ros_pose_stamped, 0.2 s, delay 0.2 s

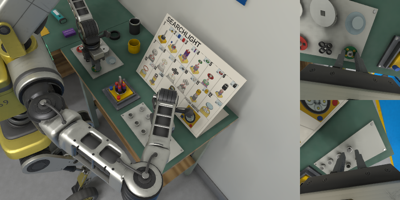R 373 -293 48, 0 0 -100, -28 -96 0, 30. L 285 133 31, -1 -1 -100, 11 -99 1, 30. Base. Camera 89 -610 860, 32 46 -83, 87 -49 6
right_pose: {position: {x: 0.3732, y: -0.2935, z: 0.0484}, orientation: {x: -0.990, y: 0.140, z: -0.002, w: 0.001}}
right_gripper: {position: 0.0297}
left_pose: {position: {x: 0.2855, y: 0.1329, z: 0.0314}, orientation: {x: 0.999, y: 0.055, z: -0.003, w: 0.003}}
left_gripper: {position: 0.0296}
base: {forward: 0.0000, left: 0.0000, turn_left: 0.000}

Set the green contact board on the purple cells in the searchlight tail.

right_pose: {position: {x: 0.3733, y: -0.2934, z: 0.0485}, orientation: {x: -0.990, y: 0.140, z: -0.002, w: 0.001}}
left_pose: {position: {x: 0.2855, y: 0.1331, z: 0.0292}, orientation: {x: 0.998, y: 0.055, z: -0.003, w: 0.003}}
left_gripper: {position: 0.0126}
